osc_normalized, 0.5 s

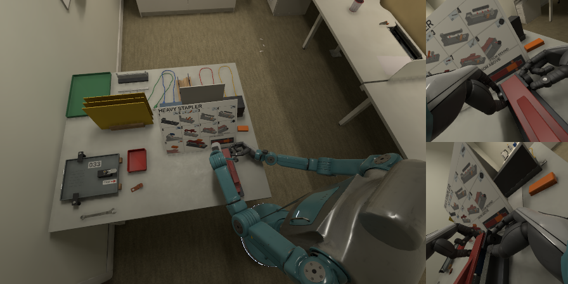R 567 -17 904, 47 88 0, 85 -45 -26, 16, tips 12 25 124, 20 67 126, 6 45 69. L 606 54 911, -8 -14 -99, -88 47 0, 8, tips 16 -30 124, 17 -63 125, 7 -45 63. Base. Camera 362 402 1966, 27 -32 -91, -69 -72 5

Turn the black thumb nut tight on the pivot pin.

[0.000, 0.000, 0.000, 0.000, 0.000, 0.000, 1.00, 0.020, 0.102, -0.004, -0.005, -0.103, -0.020, 0.000, 0.000, 0.000, 0.000, 0.000, 0.000, 0.000, 0.000, 0.000, 1.00, 0.000, 0.000, 0.000, 0.000, 0.000, 0.000, 0.000, 0.000, 0.000, 0.000, 0.000, 0.000]
